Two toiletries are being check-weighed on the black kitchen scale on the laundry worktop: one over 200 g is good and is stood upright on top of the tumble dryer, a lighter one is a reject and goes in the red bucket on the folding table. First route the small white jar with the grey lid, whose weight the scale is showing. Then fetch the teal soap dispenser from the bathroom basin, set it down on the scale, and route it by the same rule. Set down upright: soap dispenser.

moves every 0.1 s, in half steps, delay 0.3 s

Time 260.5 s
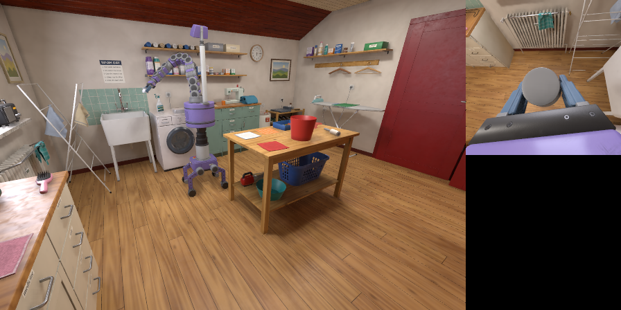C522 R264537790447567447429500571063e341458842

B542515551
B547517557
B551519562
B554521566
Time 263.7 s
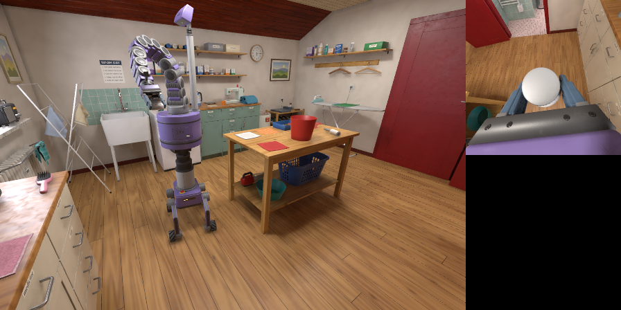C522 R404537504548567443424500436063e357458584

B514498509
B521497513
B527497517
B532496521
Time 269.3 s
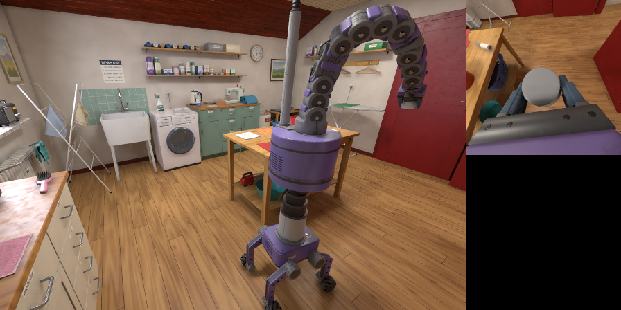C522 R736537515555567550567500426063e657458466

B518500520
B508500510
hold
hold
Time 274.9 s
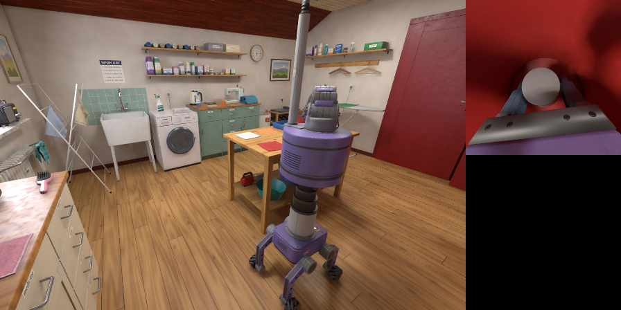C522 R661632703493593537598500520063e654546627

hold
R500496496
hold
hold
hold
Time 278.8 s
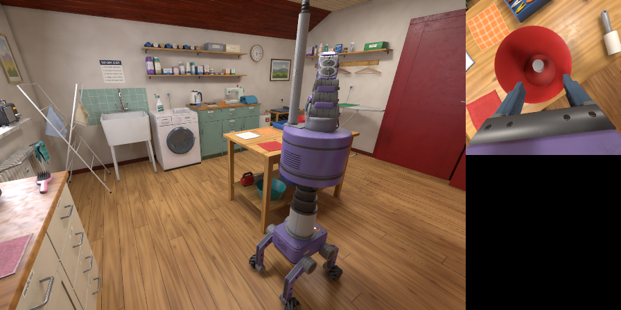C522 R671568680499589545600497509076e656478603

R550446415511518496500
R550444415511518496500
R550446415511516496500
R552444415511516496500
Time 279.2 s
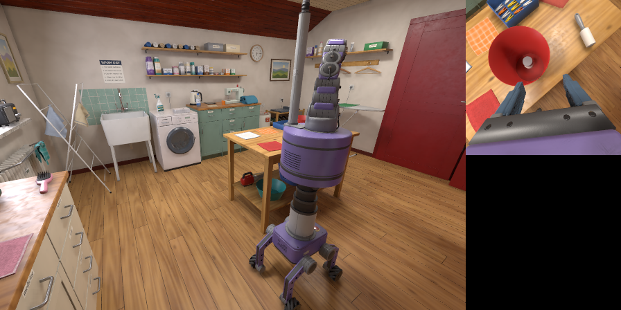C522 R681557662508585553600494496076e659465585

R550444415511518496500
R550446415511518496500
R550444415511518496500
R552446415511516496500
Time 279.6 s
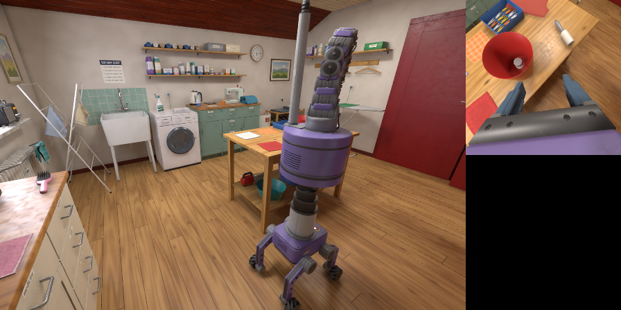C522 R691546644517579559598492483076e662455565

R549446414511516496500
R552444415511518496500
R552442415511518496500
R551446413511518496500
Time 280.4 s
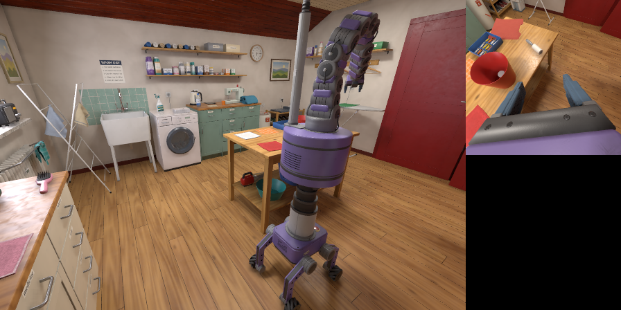C522 R712524607537566565590491458076e662445526

R549446414512518498500
R549446414511518496500
R549444414511516496500
R547444414511516496500e488504432
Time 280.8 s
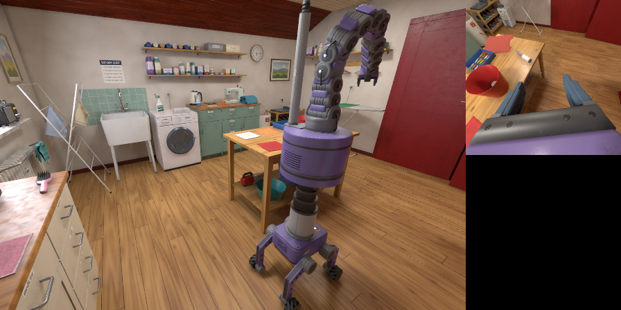C522 R722512588547559566584493446076e660443508

R546446417511516496500e486504439
R542450425511516496500
R538458435509514497500
R529466446507510497500
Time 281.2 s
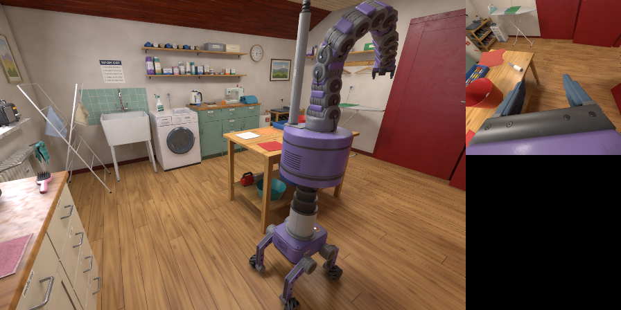C522 R731502572556552565577496437076e656443493

R521474458506508498500
R511482472504506499500
hold
hold
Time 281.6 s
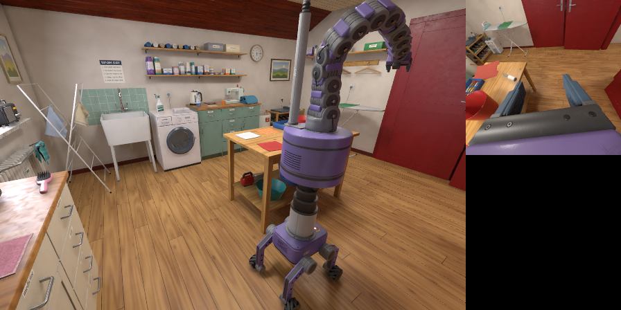C522 R741492555564545562570499428076e653444484

hold
hold
hold
R494498502
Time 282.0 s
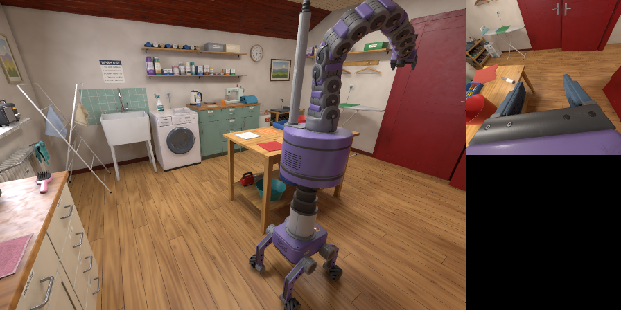C522 R742490551566544561568500427076e653444482

R495498504
hold
hold
hold
hold
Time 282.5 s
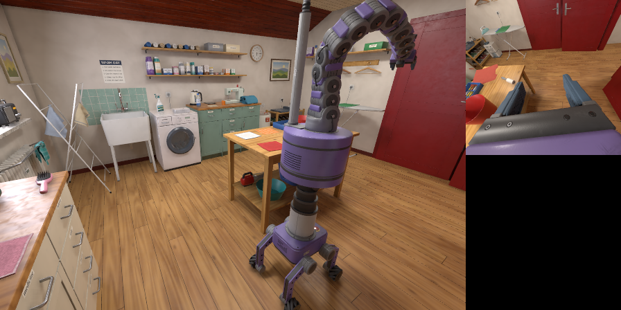C522 R742490552566544561568500427076e653444482

B502497496
B505491487
B508484477
B512477466
B516469456
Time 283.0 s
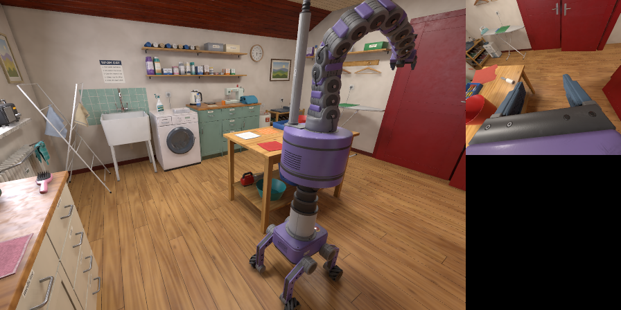C522 R743490551567544560567500426076e653444482

B518463447
B520458440
B523454433
B525451428
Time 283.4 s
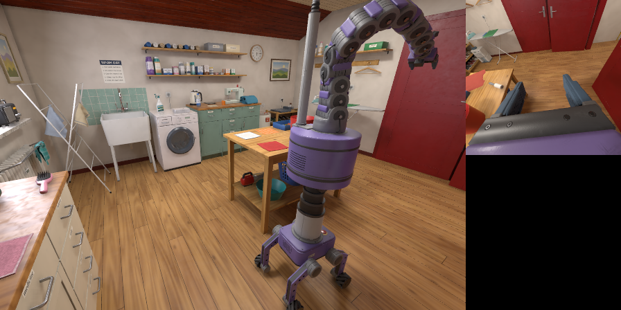C522 R758490529573544552558500419076e660444472

B525448424
B525446421
B526444420
B526445421
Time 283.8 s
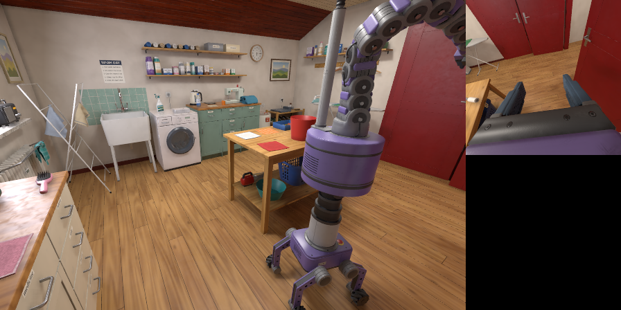C522 R779490485582544537541500409076e671444450

B526446422
B524449426
B523453431
B521457438
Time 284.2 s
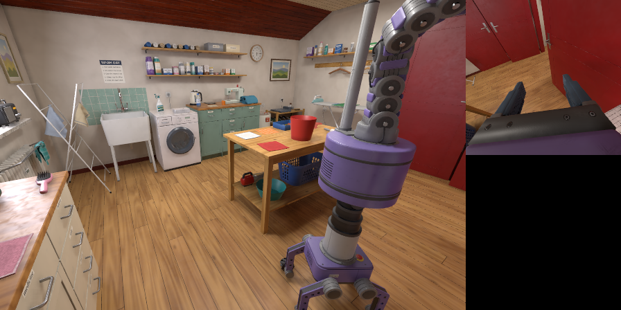C522 R791490429588544516518500402076e677444422

B519462445
B516468453
B513475463
B509482473
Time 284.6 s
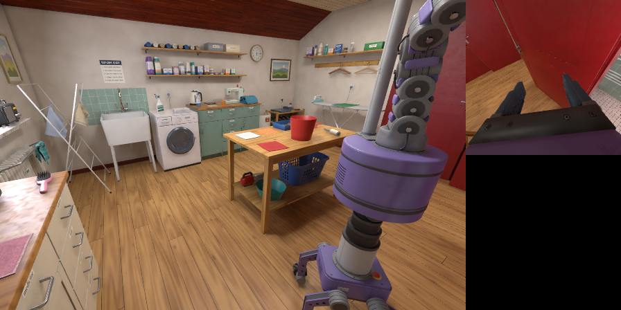C522 R790490381590544498498500400076e677444397

B506489483
hold
B505499495
B511498489
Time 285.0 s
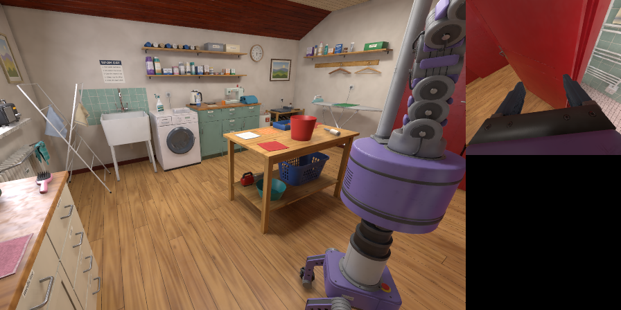C522 R786490357589544489487500401076e675443383

B519495480
B526492472
B534489465
B540488458
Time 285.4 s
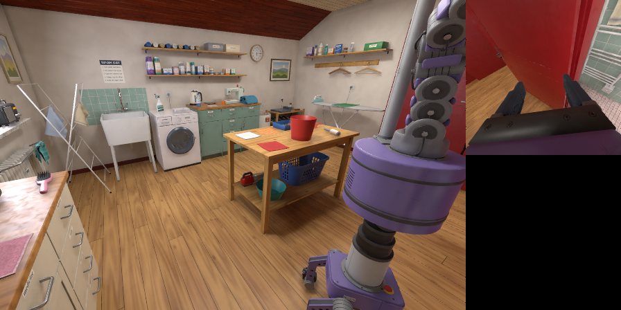C522 R787490354589544486484500401076e677443381

B546487451
B551485446
B556483441
B560482436
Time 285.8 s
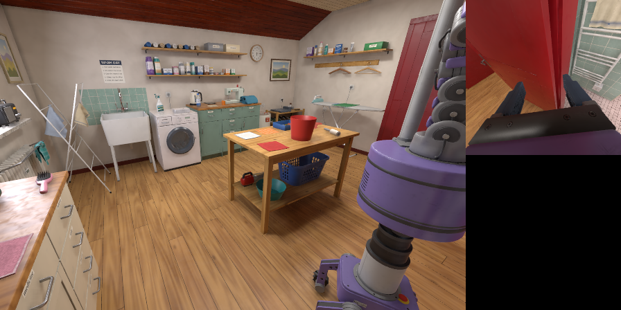C522 R790490330587544476473500404076e683444371

B564481432
B566480430
B567479428
B568478427
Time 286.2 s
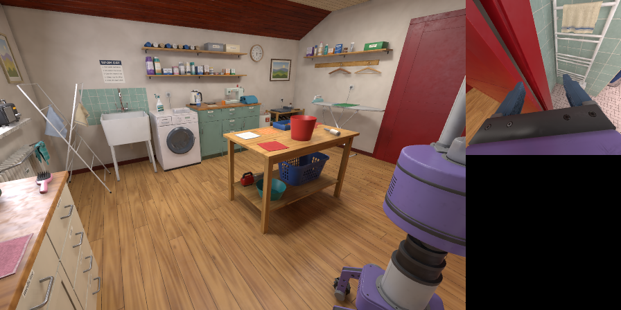C522 R791490292581544460456500410076e692444353

B568478427
B567479428
B566480430
B563480433
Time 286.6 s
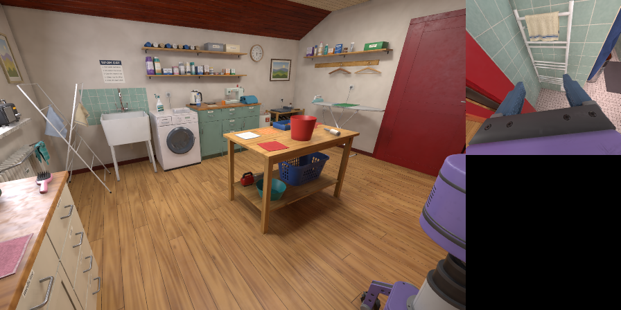C522 R782490249570544444438500422076e699444329

B560481436
B556483441
B551485446
B545487452
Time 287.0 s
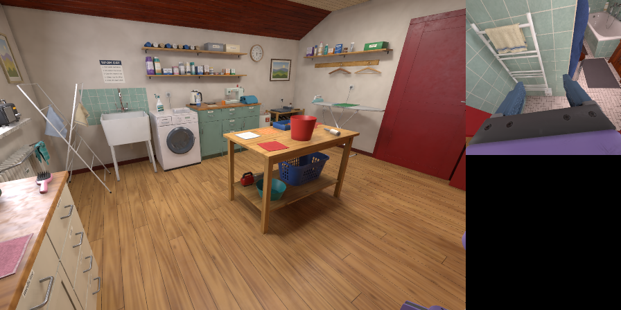C522 R765490209557544431423500437076e701444305

R498496505 B540489458
B534491464
B526493472
B519495480
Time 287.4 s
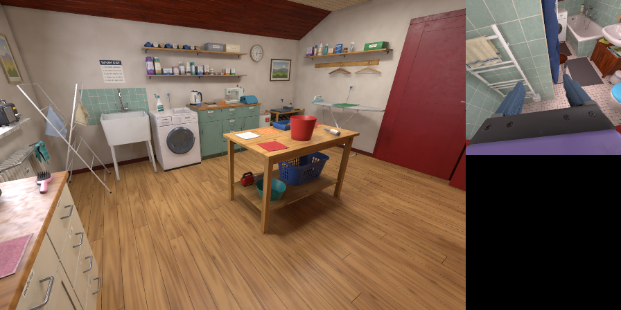C522 R747490182545544422414500450076e699444287

B512497488
hold
hold
hold
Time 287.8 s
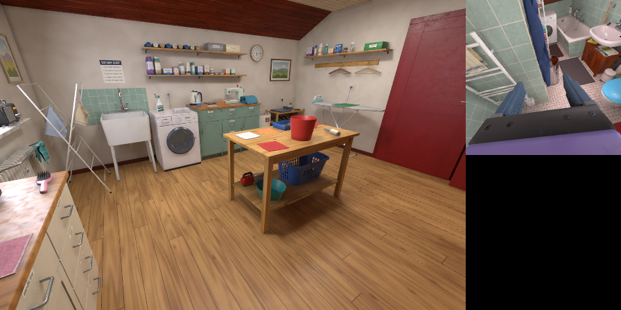C522 R736490170539544419410500456076e696444277

hold
hold
hold
hold
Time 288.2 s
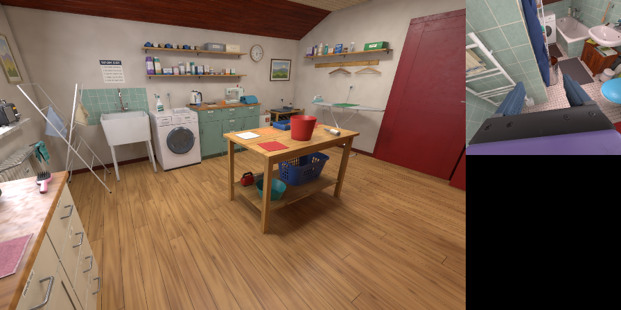C522 R736490170539544419410500457076e696444276

hold
hold
B505500498
B513500496
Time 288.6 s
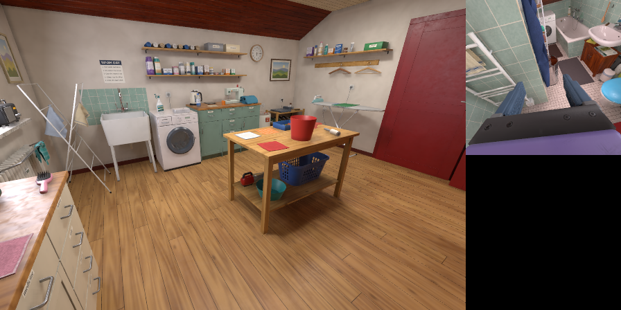C522 R736490170539544419410500457076e696444276

B521500493
B529501490
B537501488
B544500486
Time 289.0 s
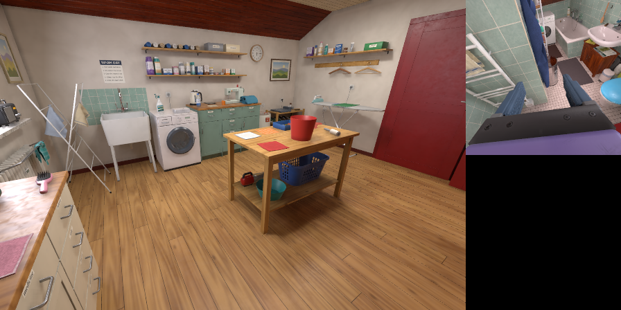C522 R736490167538544419409500458076e697444274

B550500483
B556500481
B561500480
B565500478
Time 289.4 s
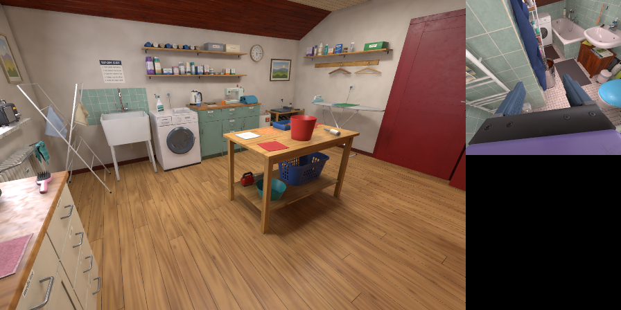C522 R734490150535544417408500461076e699444260

B568500477
B570500477
B570500476
B570500476
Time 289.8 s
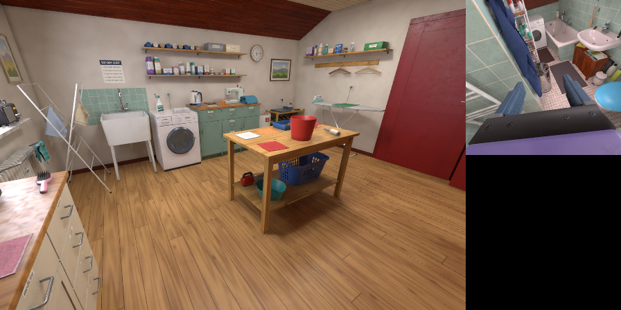C522 R730490124530544415406500467076e702444237

B570500477
B569500477
B565499478
B561500480
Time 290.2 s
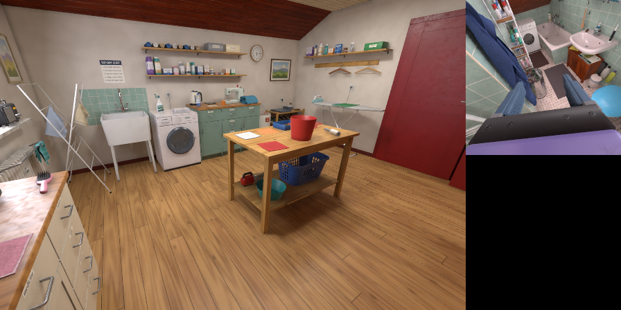C522 R724490094524544413403500474076e703444209

B556500481
B551500483
B544500485
B537501487
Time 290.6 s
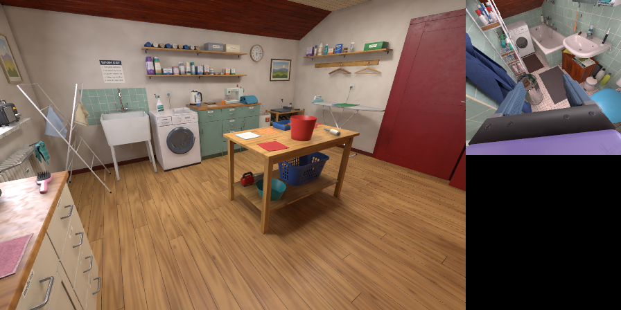C522 R716490068518544412402500480076e703444183

B530501490
B522500493
B513500496
B506500498
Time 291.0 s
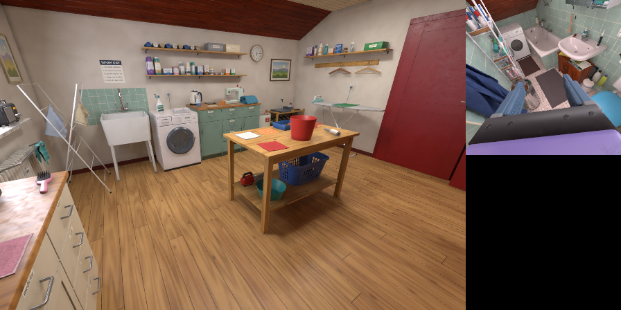C522 R709490051514544411401500484076e702444165

B506500498
B513499495
B523499492
B532499489
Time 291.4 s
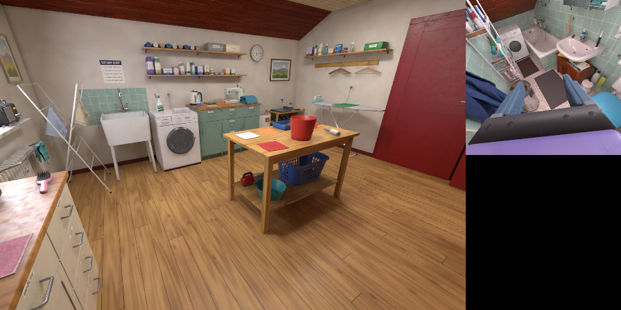C522 R708490046513544411401500486076e701444159

B541499486
B549498483
B556497481
B561497479
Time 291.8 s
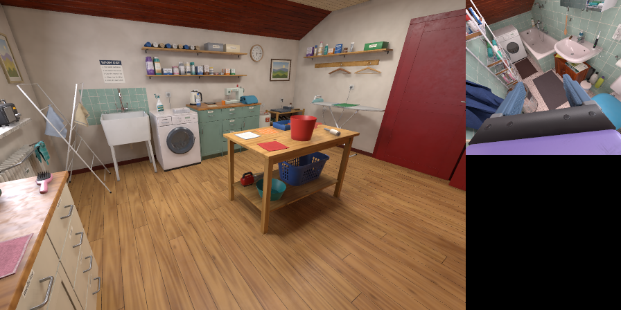C522 R703490036511544411401500488076e700444151

B565497477
B567497477
B569497477
B569496476
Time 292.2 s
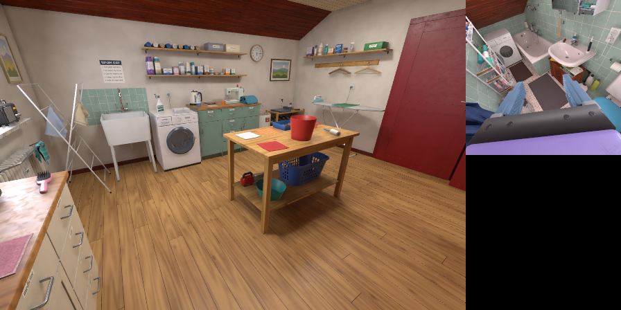C522 R692490014505544410400500494076e695444130

B567496477
B564497478
B560498479
B554498481
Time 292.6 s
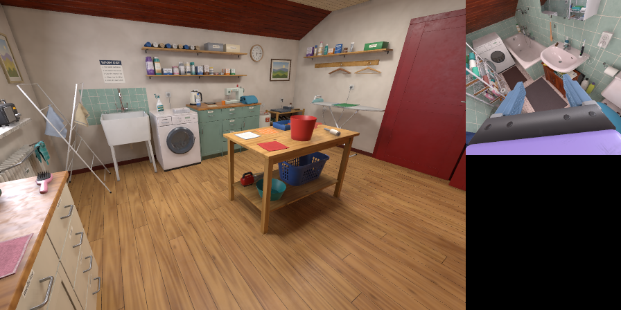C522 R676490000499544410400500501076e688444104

B547498484
B539498487
B531499489
B522499492
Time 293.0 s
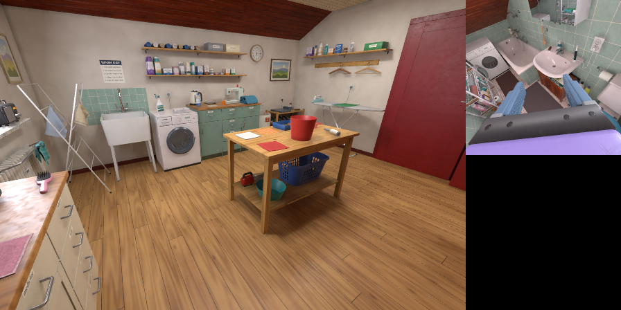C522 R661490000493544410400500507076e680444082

B512500496
hold
hold
hold
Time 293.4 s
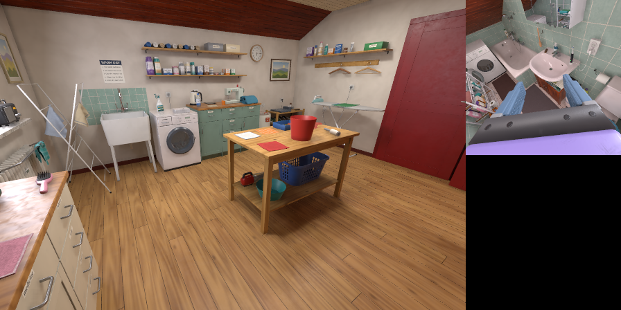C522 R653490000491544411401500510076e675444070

hold
hold
B505501502
B515502506
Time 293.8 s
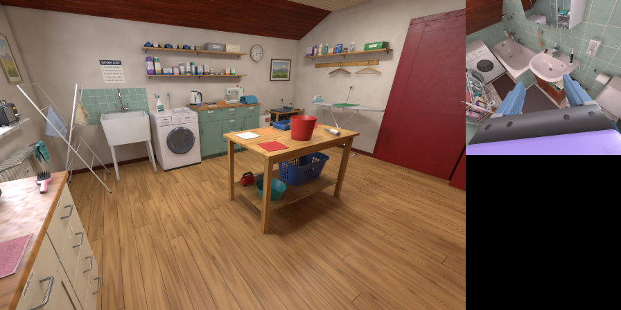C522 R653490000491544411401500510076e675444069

B526504512
R502500495 B536506517
B545508520
B553509524
